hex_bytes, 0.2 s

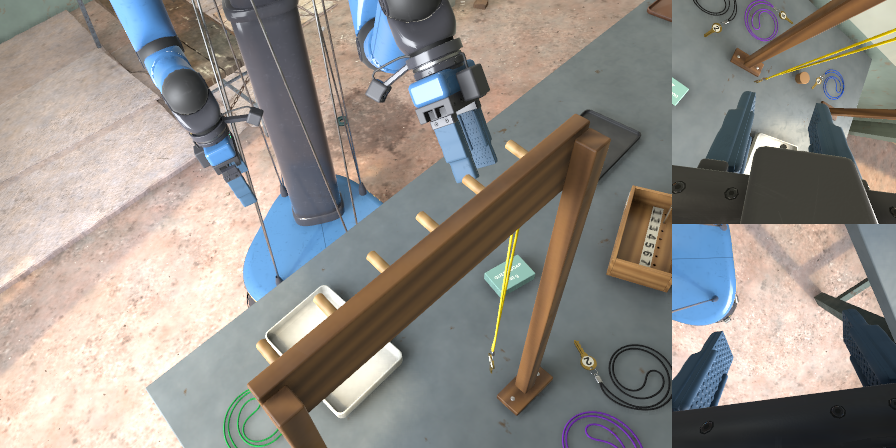R -305 811 749, 19 98 -9, 31 -15 -94, 94. L 94 553 503, 28 74 -61, -53 -41 -74, 48. Base. Camera 1792, -12 79 61, 99 15 0

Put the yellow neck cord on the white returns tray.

8008008008008008000008D693576B7C4887A837D4800800800
